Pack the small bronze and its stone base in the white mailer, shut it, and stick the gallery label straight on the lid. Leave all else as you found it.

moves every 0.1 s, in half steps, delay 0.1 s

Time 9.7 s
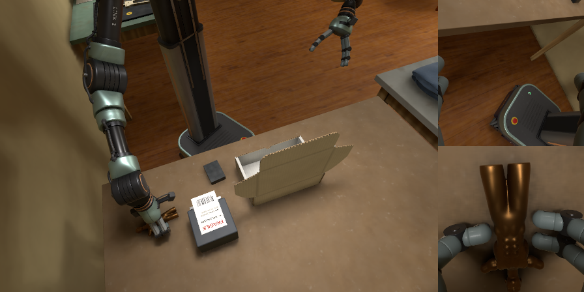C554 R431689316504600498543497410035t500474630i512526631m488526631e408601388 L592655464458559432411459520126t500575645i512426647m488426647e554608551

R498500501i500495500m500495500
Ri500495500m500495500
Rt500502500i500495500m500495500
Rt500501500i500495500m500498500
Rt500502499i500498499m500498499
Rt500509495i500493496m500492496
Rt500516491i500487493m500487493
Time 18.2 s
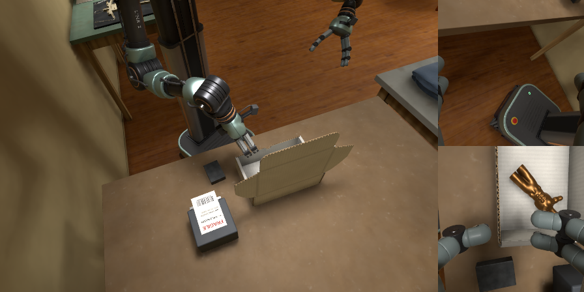C554 R504655362539592497527485405036t500473629i512526631m488526631e423620415 L592655464458559431411459520126t500575645i512426647m488426647e554608551

R489488502512558474500
R497488497511558472500
R499488493509556474500
R505486490509546477500
R506488489507538481500
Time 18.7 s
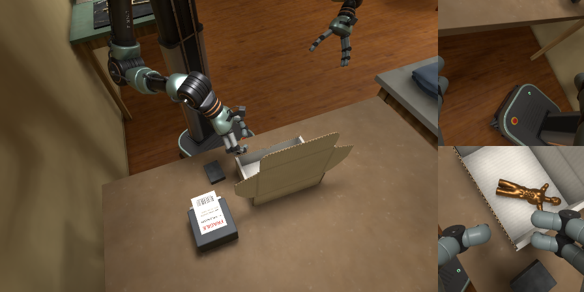C554 R503652362554582481475494403036t500473629i512526631m488526631e409618420 L592655464458559431411459520126t500575645i512426647m488426647e554608551

R506492492505526488500
R502496496500514494500
hold
hold
hold
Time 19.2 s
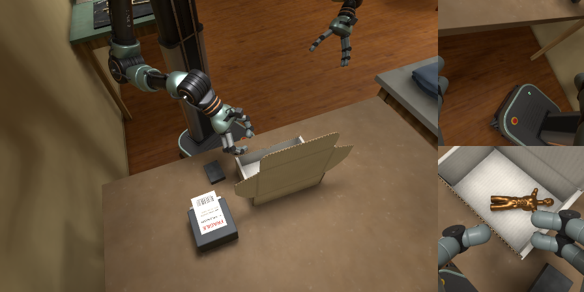C554 R504651359557577472456501410036t500473629i512526631m488526631e408619423 L593655464458559431411459520126t500575645i512426647m488426647e554608551

hold
R497500500
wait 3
Rt500498503i500502502m500502502
Rt500488511i500512510m500512510
Rt500472517i500530516m500529516
R498498501502500499500t500463514i500536514m500536514
Rt500467506i500531506m500531506
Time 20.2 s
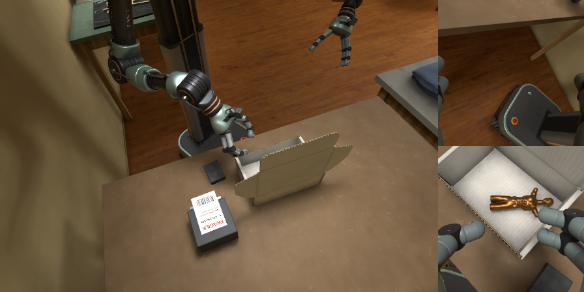C554 R504651359557577472456501410061t500461640i512539641m488539641e408619423 L592655464458559431411459520126t500575645i512426647m488426647e554608551

Rt500479500
Rt500489498i500511498m500511498
Ri500506499m500506499
hold
R496500501500502500500t500508500i500491500m500491500
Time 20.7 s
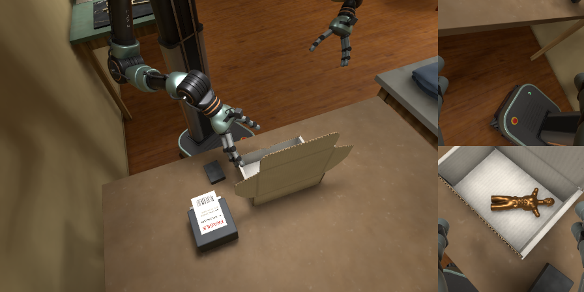C554 R504651359557577473456501410126t500426646i512572647m488573647e408619423 L592655464458559431411459520126t500575645i512426647m488426647e554608551

R493502501500504500500t500512500i500488500m500488500
R481508503500510503500t500512500i500489500m500489500
R464514504501520504500t500509499i500489499m500490499
R443522507502534506500t500506500i500489500m500489500
R423524509502542509500t500506500i500489500m500489500
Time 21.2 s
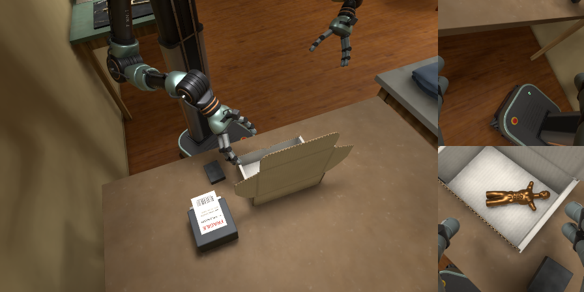C554 R500653360554578469449501414104t500439646i512560647m488560647e406619425 L593655464458559431411459520126t500575645i512426647m488426647e554608551

R413530509504550510500t500506500i500495500m500495500
R414534508504552510500t500507500i500496500m500496500
R425548504504550510500t500502500i500499500m500499500
R442562500504546510500t500505501i500491500m500492500
R462568496502538509500t500500499i500498500m500498500
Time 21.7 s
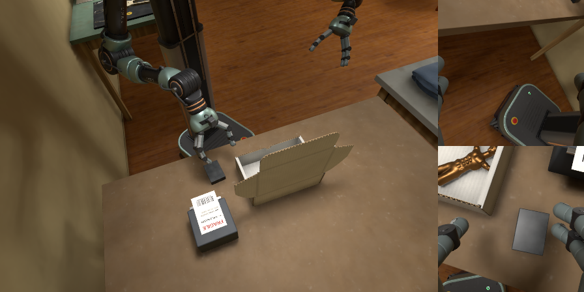C554 R480662361531583454418498442085t500447646i512550647m488550647e398617435 L592655464458559431411459520126t500575645i512426647m488426647e554608551

R479564494502524506500t500503500i500497500m500498500
R490548495500512503500t500502499i500503500m500502500
R496528495t500502500
R496512498
R497502500500500500500
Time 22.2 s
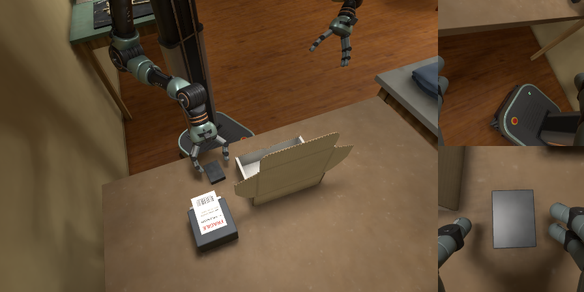C554 R475676359518585450409495459080t500451645i512547647m488547647e404619441 L593655464458559431411459520126t500575645i512426647m488426647e554608551

hold
hold
hold
R499502498
R497508497
R496520495
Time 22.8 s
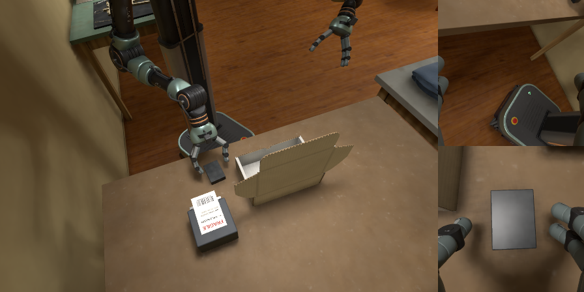C554 R474677359517585450409495459080t500451646i512548647m488548647e404619441 L592655464458559431411459520126t500575645i512426647m488426647e554608551

R496528495500502500500
R497530497
R500526497t500504500i500496500m500496500
R500518497t500512500i500488500m500489500
R499510498i500488500m500488500
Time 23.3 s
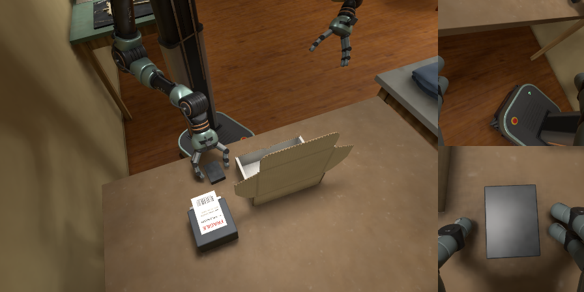C554 R474684358517585450408494460076t500453646i512546647m488546647e406620440 L593655464458559431411459520126t500575645i512426647m488426647e554608551

Rt500509500i500488500m500488500
Rt500511500i500488500m500488500
Rt500501500i500499500m500499500
Rt500507499i500495499m500495499
Rt500519495i500486497m500487497
Rt500531489i500477493m500477493
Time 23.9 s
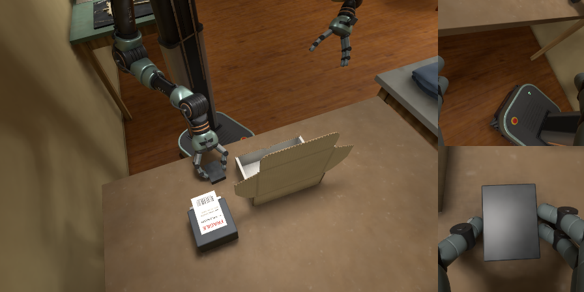C554 R474685358517585450408494460052t500465646i512534647m488533647e407620440 L592655464458559431411459520126t500575645i512426647m488426647e554608551

Rt500531489i500476493m500477493
Rt500533488i500473492m500473492
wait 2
R498494501
R498490501
R497482503
R495470507
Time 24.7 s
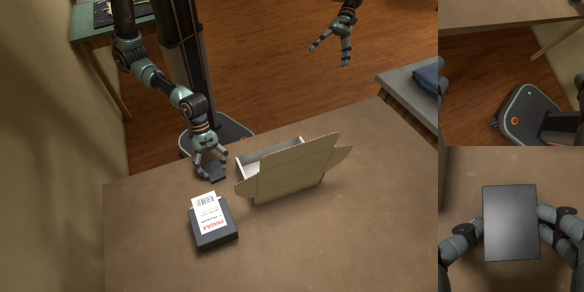C554 R474684358517585450408494460049t500467645i512532646m488532646e407620440 L592655464458559432411459520126t500575645i512426647m488426647e554608551

R495446515500496500500
R497426524500492500500
R514412525499484498500i500479494m500472491
R532408525500476500500
R557416517500470500500
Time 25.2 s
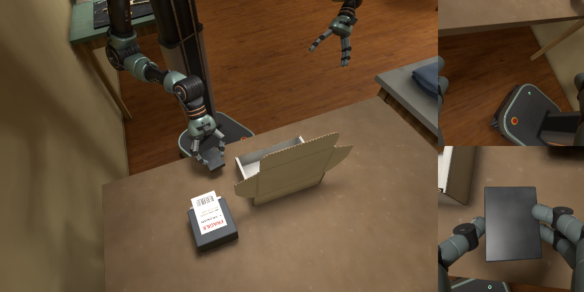C554 R476667363521585451412495453046t500468645i512529646m488533647e402618441 L592655464458559431411459520126t500575645i512426647m488426647e554608551

R577428510500470500500
R592444505500470500500
R598454500500470500500
R603468493500472500500
R604480489499472498500
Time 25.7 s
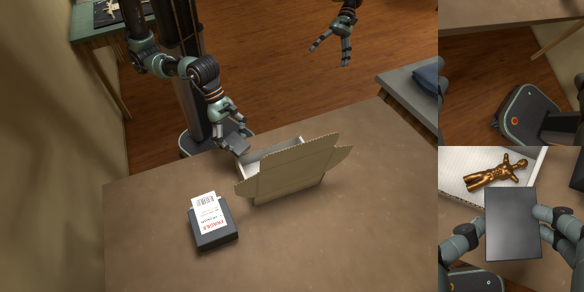C554 R498652364533585459428494431046t500468645i512529646m488533647e419623441 L593655464458559431411459520126t500575645i512426647m488426647e554608551

R605492484500472497500
R602502478502472499500
R597514474500470500500
R589526471499470498500
R570534471499478498500
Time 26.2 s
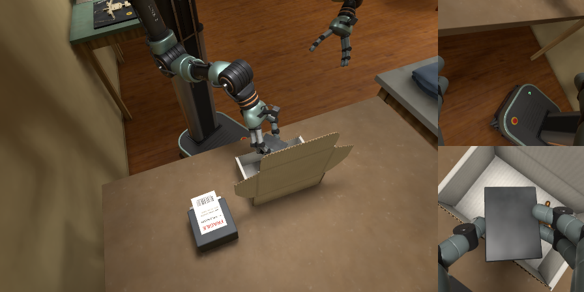C554 R525654359542585469448494415046t500468645i512529646m488533647e444623434 L593655464458559431411459520126t500575645i512426647m488426647e554608551

R550534472499484498500
R527524482
R509512489
R500504497502500499500
hold
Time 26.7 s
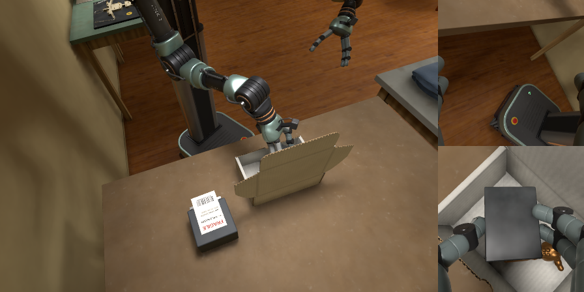C554 R535660354546585473456494410046t500468645i512529646m488533647e451620426 L593655464458559431411459520126t500575645i512426647m488426647e554608551

hold
hold
R497502500500502500500
R499510498500506500500
R502526499500510500500
R506542498500512500500
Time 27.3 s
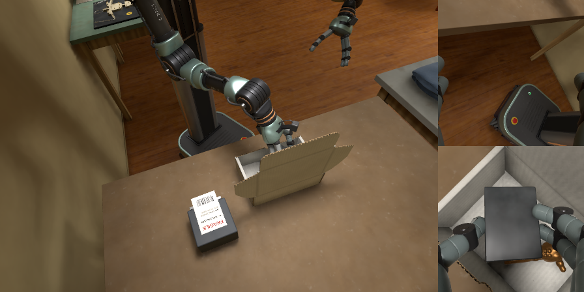C554 R536662354545585472454495411046t500468645i512529646m488533647e452620425 L593655464458559431411459520126t500575645i512426647m488426647e554608551

R507558496
R508562493499504498500
R505560493
R503550495
R503534497500500500500
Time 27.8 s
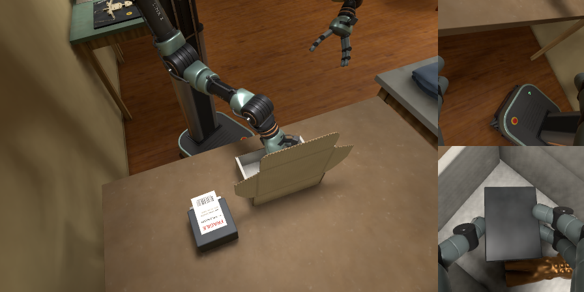C554 R538678352544585469450495414046t500468645i512529646m488533647e454619425 L593655464458559431411459520126t500575645i512426647m488426647e554608551

R502522499
R502514499
R499512498t500524493i500484496m500478494
R497512500t500508498i500494499m500492499
Rt500499500i500501500m500501500
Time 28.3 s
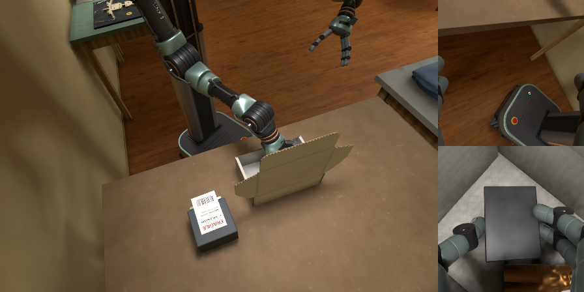C554 R539682352544584469449494414047t500468645i512529646m488533647e455618423 L592655465458559431411459520126t500575645i512426647m488426647e554608551

Rt500498500i500502501m500502500
R500506500t500498500i500504501m500503500
Rt500497500i500506501m500504500
Rt500495500i500511501
Ri500512501
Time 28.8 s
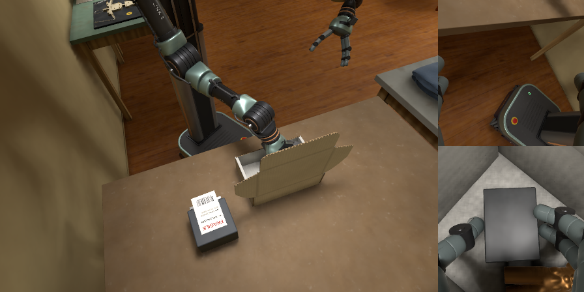C554 R539683352544584469449494414054t500463645i512532646m488537647e456618423 L593655464458559431411459520126t500575645i512426647m488426647e554608551

R496496501i500509501
R494480502i500502501
R491464505i500498500
R490442506
R487426509t500504501i500496500m500496500
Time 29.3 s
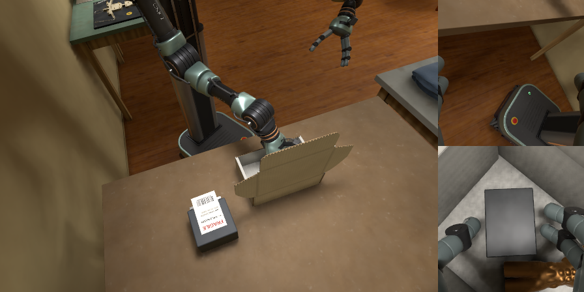C554 R538679352543585469450495414062t500460645i512540647m488538647e455619423 L593655464458559431411459520126t500575645i512426647m488426647e554608551

R482412510502498499500t500512501i500489500m500488500
R476404515500492497500t500512500i500488500
R465406527499478490500t500512500i500488500m500487500
R454412542500464484500t500511500i500488500m500492500
R441424557500452479500t500505500i500495500m500494500
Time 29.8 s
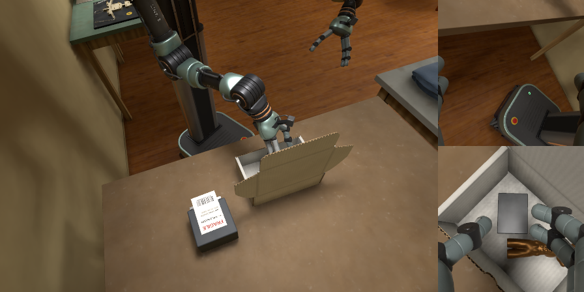C554 R533657357550583474458497409036t500473646i512527647m488525647e449621427 L593655464458559431411459520126t500575645i512426647m488426647e554608551

R433434566499446477500t500505500i500495500m500495500
R437448562500448479500t500503499i500498499m500496499
R451458550500458482500t500509497i500493498m500493498
R471472533501472486500t500502499i500498499m500497499
R484484519502486493500t500505499i500496500m500495499
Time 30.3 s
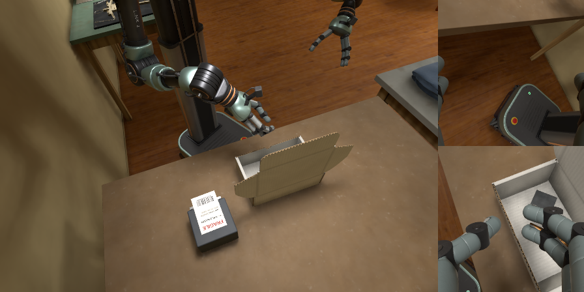C554 R519642372569572497497499400018t500483644i512519646m488517646e421622423 L592655464458559431411459520126t500575645i512426647m488426647e554608551

Rt500496502i500501501m500502501
R497498503500498500500
hold
hold
Rm500501500 B500500499
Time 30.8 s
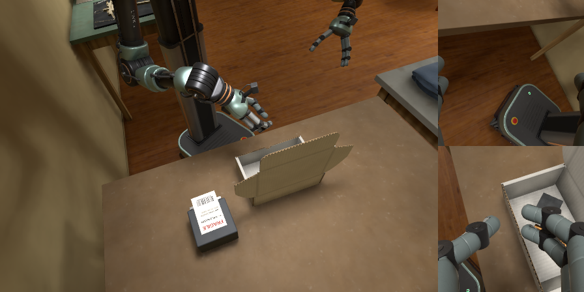C554 R518641374570571501501500400021t500480646i512519646m488518647e417621421 L593655464458559431411459520126t500575645i512426647m488426647e554608551

B504501491
B511503477
B519505460
B525506445
B530506434
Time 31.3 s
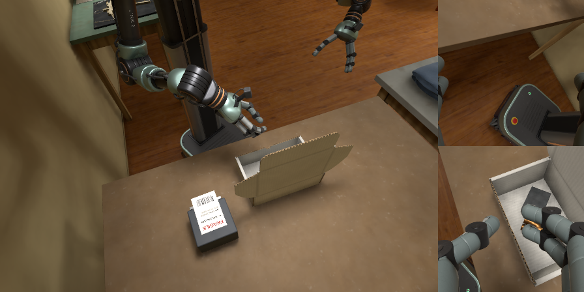C554 R512640367570571495493500400022t500480646i512519646m488519647e416621422 L594655452453559435413459527126t500575645i512426647m488426647e560608543

B533507429
B534507427
B531506432
B527505440
B520505453
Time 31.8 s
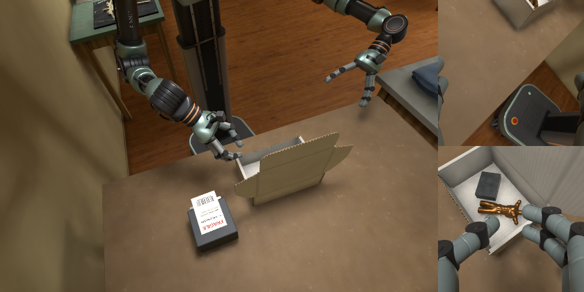C554 R494641347567571478469500405022t500480646i512519646m488519647e413621425 L594655409438559449422459547126t500575645i512426647m488426647e583608507

B514504469
B506501487
hold
hold
hold
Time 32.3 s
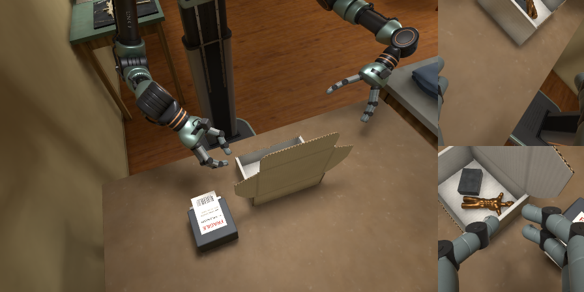C554 R487641343565571473462500408022t500480646i512519646m488519647e412620426 L591655397434559454426459553126t500575645i512426647m488426647e589608492

hold
hold
Lt500492500i500509500m500509500
R499496502 L496496500t500488500i500512500m500512500
R499494502498498499500 L495492497498502499500t500489500i500511500m500511500
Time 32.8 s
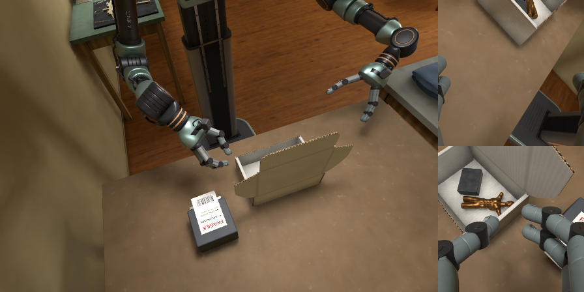C554 R487641343565571473462500408022t500480646i512519646m488519647e412621426 L591655397434559454426459553122t500571646i512431647m488431647e589608492

R500494500499496497500 L493488492496504498500t500491500i500511500m500511500
R501492494499496497500 L491486482495504497500t500493500i500511500m500511500
R502490492499494497500 L489482477493506496500t500494500i500511500m500511500
R504486491499492497500 L487476471493506496500t500494500i500511500m500511500
R503484488497492496500 L485470468492508498500t500494500i500511500m500511500
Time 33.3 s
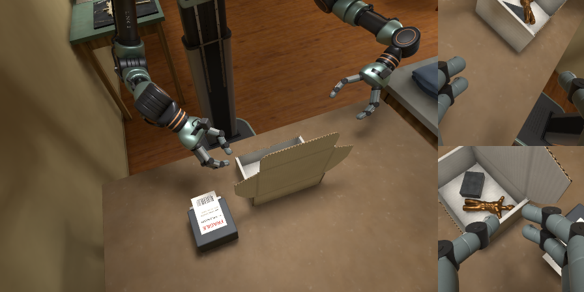C554 R488639342567570475466500406022t500480646i512519646m488519647e412620424 L589652393434559454427463558092t500557646i512448647m488448647e588609489

R504480487498490495500 L484468465490508497500t500493500i500511500m500511500
R505478485498488495500 L485466463488508497500t500492500i500511500m500511500
R507474481496488494500 L484466461490508497500t500491500i500512500m500512500
R507474481496488494500 L485466462491508496500t500491500i500512500m500512500
R505472480496488494500 L485466462491508496500t500491500i500512500m500512500
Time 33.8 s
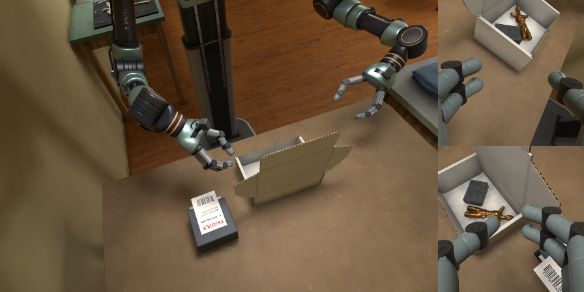C554 R490634337572566480474499403022t500480646i512519646m488519647e412619417 L585644383432556454431470565064t500546646i512465647m488465647e587610481

R506470478496488494500 L485464462491508496500t500491500i500513500m500513500
R505470480496488494500 L485466462490508497500t500489500i500507500m500507500
R505470480499486493500 L485464462490510497500t500488500i500506500m500506500
R505472480499486493500 L485466462490508497500t500487500i500504500m500504500
R508470479496486494500 L484464461491508496500t500493499i500502499m500502499
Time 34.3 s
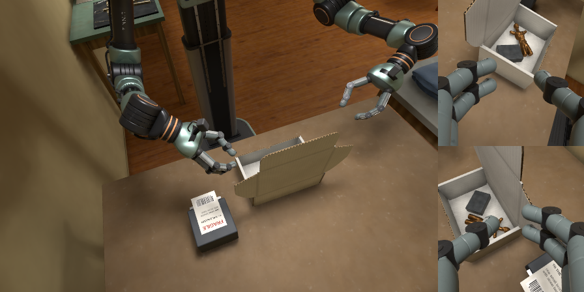C554 R492627332578562488486498401022t500480646i512519646m488519647e412616408 L582636373430555454435477573035t500530646i512478647m488478647e585610471

R508472479496488494500 L485466463491508496500t500491498i500508498m500508498
R510472480496486494500 L485464463490508497500t500496500i500501500m500501500
R509474482496486494500 L485466463488508497500t500493498i500505499m500505499
R511476483497486492500 L485468462488508497500t500486495i500510497m500510497
R512478484497486492500 L484466461488510497500t500499500i500498500m500498500
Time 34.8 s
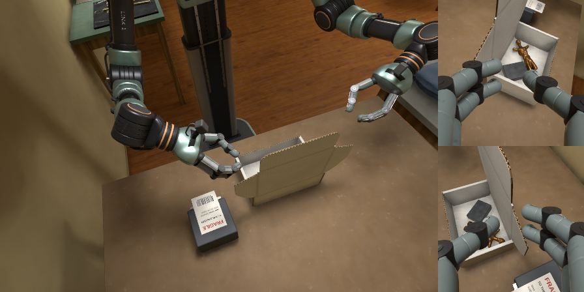C554 R494620327582557496498496400022t500480646i512519646m488519647e416613399 L578627363428553455440486579018t500519644i512484646m488484646e583609460

R514480485496486494500 L481466462489510495500
R514484489496486494500 L481468462489510495500t500507503i500493502m500493502
R514488494496486494500 L478470463488510497500
R515492496498488495500 L476472462487512496500
R514496498498490495500 L476476464487512496500
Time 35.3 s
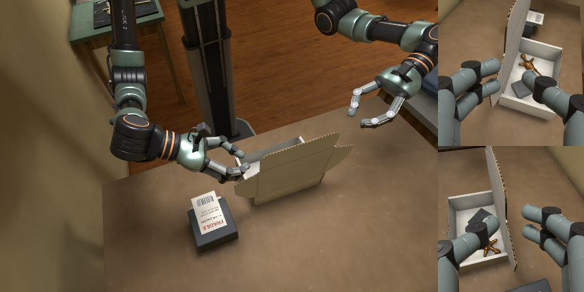C554 R498616323585552505510493401022t500480646i512519646m488519647e421610393 L573620352426551456447496585021t500520645i512482646m488482646e580605448

R513498500498492495500 L476480466487510496500
R513500500497494496500 L476486472487510496500
R513502502 L475492479489508495500
R511502505 L478496485493506496500
R508500506 L482500491
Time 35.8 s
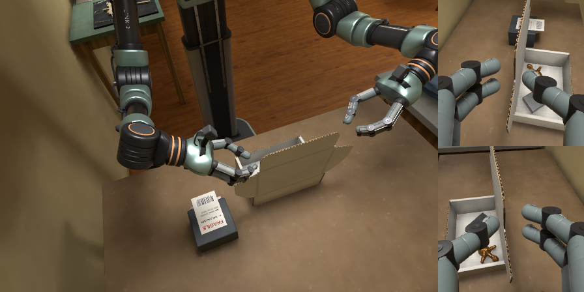C554 R502617323587549509515491402022t500480646i512519646m488519647e425609391 L567617344424550458455508589021t500520645i512481646m488481646e576602440

R505500504 L487502496
R504500502 L492502498
L496500500
R501498503
hold
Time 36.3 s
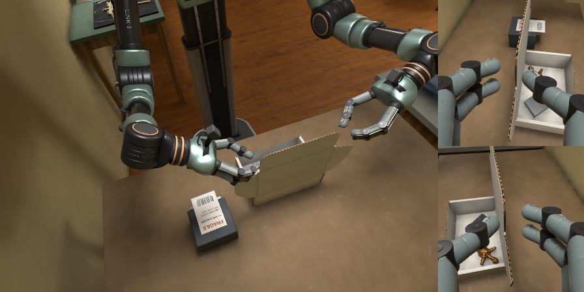C554 R503617323587549509515491402022t500480646i512519646m488519647e427609391 L565617343424549458456508589021t500520645i512481646m488481646e574602438

hold
R499498502500498500500
hold
L498496504
L497496505
hold
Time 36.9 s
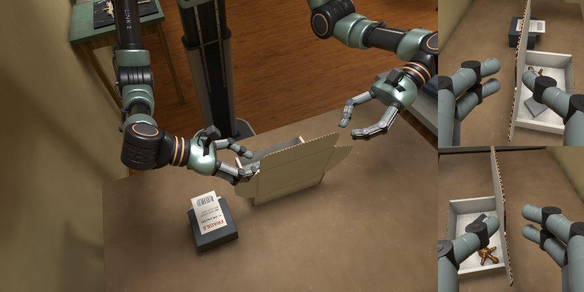C554 R503617323586549510516492402022t500480646i512519646m488519647e427609391 L565617343424549458456508589021t500520645i512481646m488481646e574602438

hold
hold
R505500504 L496500500
R510504507 L491504500
R519512511 L479510498
R527516513t500505500i500497500m500496500 L469516496t500496500i500504500m500504500
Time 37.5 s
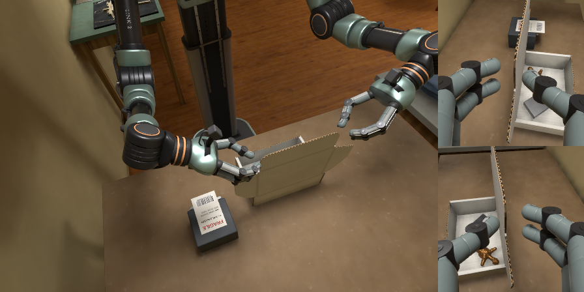C554 R504618324586549510516492402022t500480646i512519646m488519647e428609391 L564618343424549458456508589021t500520645i512481646m488481646e573602438

R532518516t500506500i500496500m500495500 L463518493i500505500m500505500
R533518514t500506500i500496500m500495500 L463518493t500495500
R524514510t500506500i500496500m500495500 L474514494t500495500i500505500m500505500
R514508507t500506500i500496500m500495500 L484508497t500495500i500505500m500505500
Rt500506500i500496500m500495500 Lt500495500i500505500m500505500
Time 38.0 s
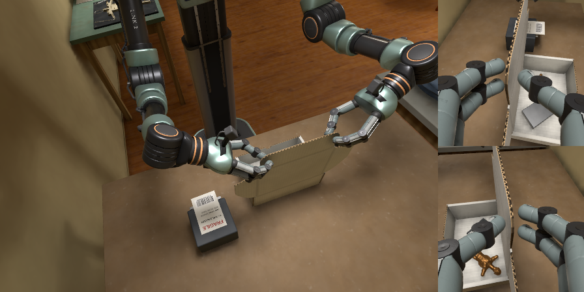C554 R511622326586549510516492402011t500486646i512515646m488514647e434611394 L556622341424549458456508589011t500515645i512486646m488486646e567605438

Rt500506500i500496500m500495500 Lt500495500i500505500m500505500
Ri500496500m500495500 Lt500495500i500505500m500505500
Rt500500499i500495500m500494500 Lt500495500i500500499m500500499
Rt500500499i500495500m500499499 L498498504t500496498i500505498m500505498
R501500503498500499500i500495500m500500499 L497500505498500499500t500485491i500514493m500514493
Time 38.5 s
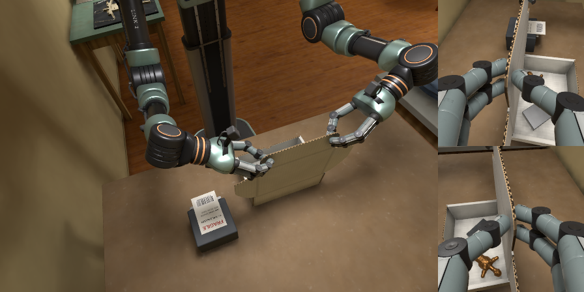C554 R512623327586549510516492402001t500491647i512509647m488508648e434611394 L555623340424549458456508589000t500508646i512491647m488491647e567605437

R498502508492498498500t500514494i500493497m500490496 L498502508492502498500t500475484i500522489m500522489
R495504515484496497500t500526486i500486492m500481491 L497504516485504495500t500473482i500524487m500524487
R492506525470492492500t500533479i500479487m500475487 L494506526470508488500
R489508532458488490500t500531480i500478487 L491508536459512484500
R486510538448486488500 L489510541452516481500
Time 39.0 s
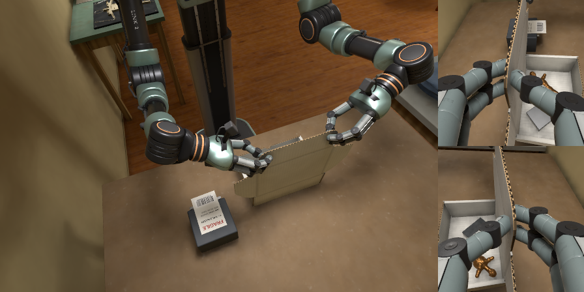C554 R512623329588547507518480404000t500493645i512507646m488507647e432614398 L554623343425547454459520589000t500506644i512492646m488493646e566608441

R486514538445486489500t500529481 L489514541451516478500m500522488
R487516536444486492500i500477487 L490518538450516475500
R488518530445486495500 L492520534451514474500
R491522522444486497500 L493522528452514470500
R492524516445486500500 L495524520453514468500
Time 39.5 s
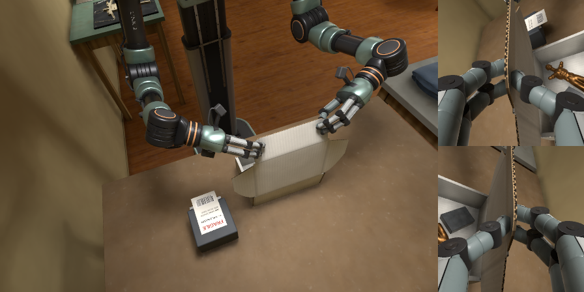C554 R509626339592540497525437427000t500493645i512509646m488505646e425619411 L551625352427540445478563574000t500506644i512491646m488494646e563616456

R494526513444488501500 L497526514454512466500
R495528511443490503500 L498528513453510464500
R496528509442492505500 L497528512456508463500
R496530507441494507500 L497528510454506462500
R496530505442498505500 L499528506456502463500
